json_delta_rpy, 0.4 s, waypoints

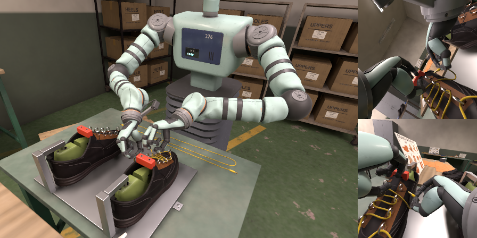R 594 54 96, 19 63 -75, 98 -10 16, 0, tips 14 32 90, 16 44 92, 6 38 53. L 586 102 136, 66 4 -75, -71 34 -62, 5, tips 15 -27 90, 15 -52 91, 5 -36 62. Base. Camera 927 361 491, -76 -41 -50, -50 86 6

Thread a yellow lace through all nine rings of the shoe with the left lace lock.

{"right": {"position": {"x": -0.5, "y": 12.7, "z": 5.7}, "rotation": {"roll": 0.0, "pitch": -0.1, "yaw": -0.1}, "grip": 0.01, "thumb": {"thumb_x": 1.7, "thumb_y": 11.1, "thumb_z": -5.7}, "index": {"index_x": 2.6, "index_y": -11.1, "index_z": -7.3}, "middle": {"middle_x": 0.0, "middle_y": 0.0, "middle_z": -0.1}}, "left": {"position": {"x": -0.2, "y": -0.2, "z": -0.4}, "rotation": {"roll": 0.1, "pitch": 0.0, "yaw": -0.1}, "thumb": {"thumb_x": 0.1, "thumb_y": -0.1, "thumb_z": 0.0}, "index": {"index_x": 0.0, "index_y": 0.2, "index_z": 0.0}, "middle": {"middle_x": 0.0, "middle_y": -0.1, "middle_z": 0.2}}, "base": {"forward": -0.1, "left": 0.1, "turn_left": 0.0}}
